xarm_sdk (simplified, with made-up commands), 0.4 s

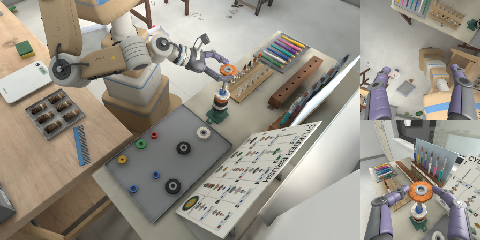R 560 -246 263, 81 42 -40, 46 -89 0, 48, tips 0 -31 146, 0 34 146. L 421 213 479, 0 0 -100, 0 -100 0, 126, tips 0 75 146, 0 -74 147. Base. Camera 622 -822 804, -20 51 -83, 93 37 1
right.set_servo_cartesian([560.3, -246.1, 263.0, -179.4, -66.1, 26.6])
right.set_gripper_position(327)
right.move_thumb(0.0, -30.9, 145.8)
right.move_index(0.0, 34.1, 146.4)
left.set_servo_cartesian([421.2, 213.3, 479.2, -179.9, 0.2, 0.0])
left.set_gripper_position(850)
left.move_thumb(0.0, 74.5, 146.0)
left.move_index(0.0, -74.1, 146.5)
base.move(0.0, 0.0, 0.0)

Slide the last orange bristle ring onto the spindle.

right.set_servo_cartesian([559.6, -244.9, 239.1, -179.4, -66.6, 28.3])
right.set_gripper_position(229)
right.move_thumb(0.0, -21.5, 143.8)
right.move_index(0.0, 20.8, 143.4)
left.set_servo_cartesian([421.2, 213.2, 479.2, -179.9, 0.1, 0.0])
base.move(0.1, 0.0, 0.0)
